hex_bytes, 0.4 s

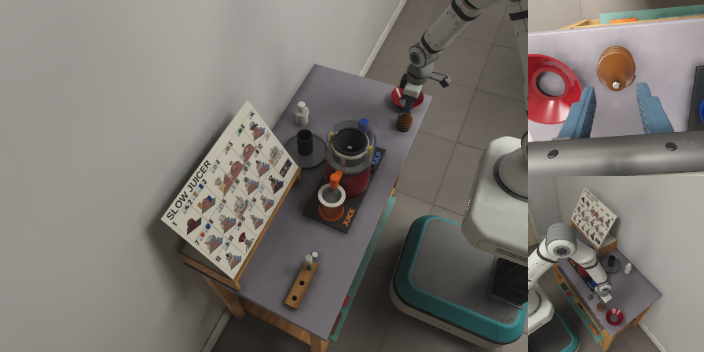R 379 1052 919, 0 100 0, -48 0 -88, 41. Camera 1177, -10 84 53, 99 12 0

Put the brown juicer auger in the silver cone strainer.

8007FF8FA800800800A1B
